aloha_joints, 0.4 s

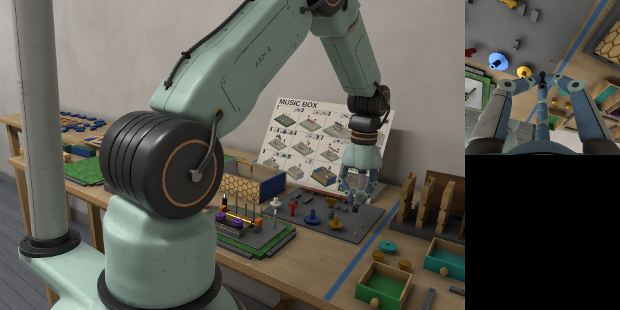R joints 7 42 88 0 46 88, 559 -68 89, -1 -1 -100, -8 -100 1, 9, tips 0 -12 146, 11 6 147, -11 6 147. Torso joints 322. Base. Camera -289 -337 466, 75 59 -30, 62 -78 1
[0.118, 0.732, 1.541, 0.002, 0.806, 1.532, 0.07, 0.000, -0.012, 0.146, 0.011, 0.006, 0.147, -0.011, 0.006, 0.147, 0.322, 0.000, 0.000, 0.000]

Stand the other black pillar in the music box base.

[0.000, 0.543, 1.831, -0.004, 0.703, 1.370, 0.00, 0.000, -0.009, 0.145, 0.005, 0.003, 0.143, -0.005, 0.003, 0.143, 0.322, 0.000, 0.000, 0.000]
